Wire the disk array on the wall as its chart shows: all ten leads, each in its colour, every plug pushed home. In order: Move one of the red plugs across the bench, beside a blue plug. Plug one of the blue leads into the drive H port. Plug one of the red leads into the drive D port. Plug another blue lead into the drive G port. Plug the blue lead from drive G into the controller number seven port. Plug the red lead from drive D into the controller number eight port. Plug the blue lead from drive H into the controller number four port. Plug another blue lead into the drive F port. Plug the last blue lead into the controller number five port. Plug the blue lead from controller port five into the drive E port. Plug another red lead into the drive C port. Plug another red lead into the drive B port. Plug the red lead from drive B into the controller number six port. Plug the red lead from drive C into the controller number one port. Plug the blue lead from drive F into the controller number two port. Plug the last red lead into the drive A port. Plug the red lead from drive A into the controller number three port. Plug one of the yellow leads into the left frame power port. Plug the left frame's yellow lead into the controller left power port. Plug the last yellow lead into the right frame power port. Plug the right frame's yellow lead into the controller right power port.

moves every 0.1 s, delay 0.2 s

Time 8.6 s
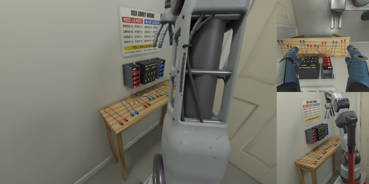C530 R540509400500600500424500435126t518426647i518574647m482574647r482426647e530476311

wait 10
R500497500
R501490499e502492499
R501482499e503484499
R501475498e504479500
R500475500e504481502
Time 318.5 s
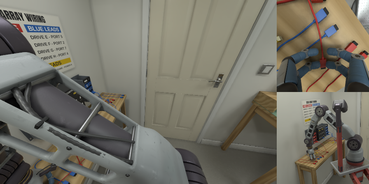C530 R403644290506600504562499422019t518482631i518518631m482515627r482485628e450502281

R502503504493498509500r500499501
R501503503m500501501
R500502502498500503500m500502502r500498501
R500502500r500498502
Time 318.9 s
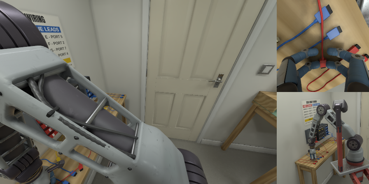C530 R404645291496600496565500424019t518482631i518518631m482515628r482484629e452500285

Rm500502502
hold
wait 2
Rt500503500i500497500m500497500r500503500
Rt500505500i500495500m500495500r500505500
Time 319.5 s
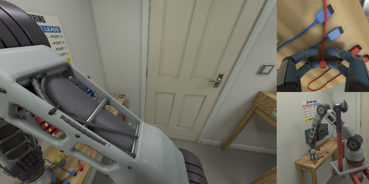C530 R404646291494600495565500424019t518483630i518517630m482517630r482483631e452500286

Rr500505500
Rt500503501i500496501m500501500r500500499
Rt500503501i500496501m500501500
Ri500496500r500500499
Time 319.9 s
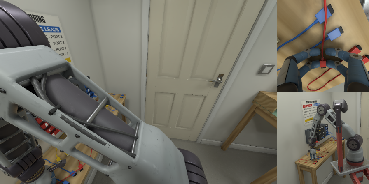C530 R404646291494600495565500424009t518488630i518513630m482515631r482485631e452500286

Rt500503500i500495500
Rt500503500i500495500
Rt500503500i500495500
Rt500503500i500495500
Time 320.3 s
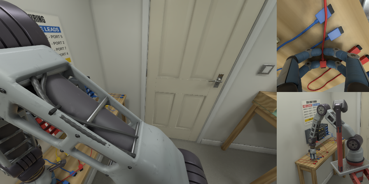C530 R404646291494600495565500424001t518491630i518508630m482516631r482484630e452500286

Rt500499500i500499500m500499499
Rt500505496i500491494m500489494r500510495
R500501500t500512491i500481486m500479487r500520488
Rt500517487i500475479m500473481r500526481
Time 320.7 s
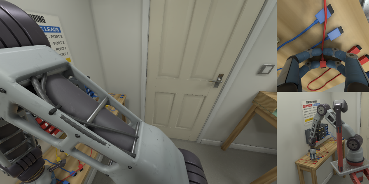C530 R404646291494600495565500424000t518491630i518506630m482515630r482485630e452500286

Ri500477481m500475482r500526482
Rt500515489i500477482
R500498500
R500495500
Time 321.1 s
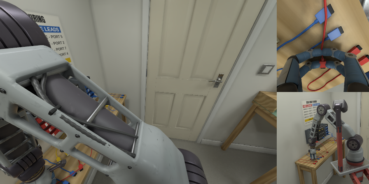C530 R404646291494600495565500424000t518493628i518504628m482513629r482485630e452500286

R500490500
R500485500
R500483500
R500486500
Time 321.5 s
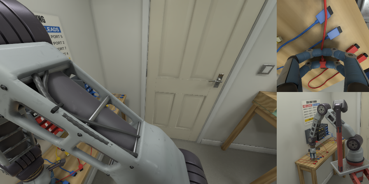C530 R404642291494600495564500424000t518493629i518504628m482514629r482485630e455498285

R500491500
hold
hold
R500500500
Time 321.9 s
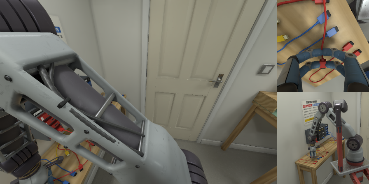C530 R404638291494600495565500424000t518493629i518504628m482514629r482485630e457495285

hold
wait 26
R502496502500501500500
R506490506500503500500
R512482514500506500500
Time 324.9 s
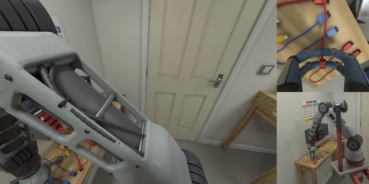C530 R404637291494600495564500423000t518493629i518504628m482514629r482485630e458495285

R518476521500508500500
R525471527500510500500
R529469532500512500500
R530469536499513500500
